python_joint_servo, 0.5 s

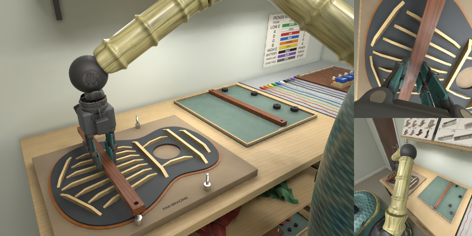R joints 129 -11 54 87 -41 -60 80, 647 296 89, 0 0 -100, -17 -99 0, 28. Torso joints 492. Base. Camera 63 554 501, 66 -60 -45, -68 -73 -2
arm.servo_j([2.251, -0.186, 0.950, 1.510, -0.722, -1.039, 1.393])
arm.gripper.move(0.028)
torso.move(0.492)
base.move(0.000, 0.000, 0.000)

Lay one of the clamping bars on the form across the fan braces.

arm.servo_j([2.224, -0.192, 0.939, 1.516, -0.746, -1.016, 1.408])
arm.gripper.move(0.000)
